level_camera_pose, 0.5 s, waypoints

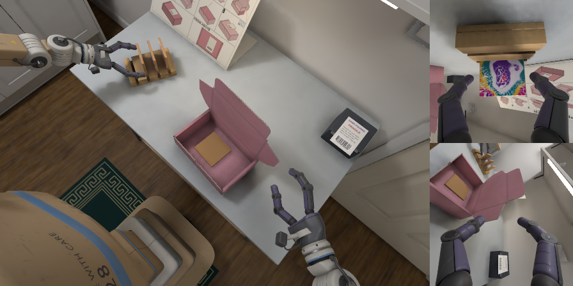R 190 608 121, -27 24 93, 34 -88 33, 59, tips 0 -38 146, 0 38 147. L -243 762 578, 80 53 28, -33 0 94, 104, tips 0 61 146, 0 -60 146. Base. Camera 1670, 4 94 34, 100 -4 0
R547652280473524593534412533059t500500500i500500500 L439690394580553528467500594104t500500500i500500500 B500500500

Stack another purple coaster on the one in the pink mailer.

R547652280473524593534412533060 L442693396579553529466500594104
